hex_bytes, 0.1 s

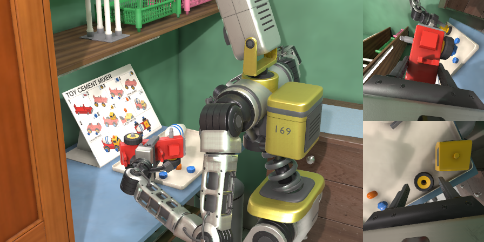R 109 861 1853, -15 97 19, 77 0 64, 74. L -91 736 1529, 26 0 96, 0 100 0, 70. Base. Camera 913, -1 38 92, 100 1 0

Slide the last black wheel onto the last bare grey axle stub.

80080080080080080052B800800800800800800754800800800
